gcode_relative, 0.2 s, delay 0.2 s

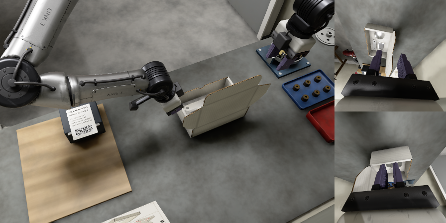R 300 -142 122, 1 33 -94, -100 0 0, 16. L 364 151 270, 0 -18 -98, 100 -1 0, 40. Base. Camera 715 -378 866, -46 24 -85, 43 90 2

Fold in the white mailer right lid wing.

T1 G91 G1 X15.8 Y-21.4 Z8.4 A7.5 B0.1 C0.1 S0.0
T2 G91 G1 X2.2 Y-22.6 Z6.1
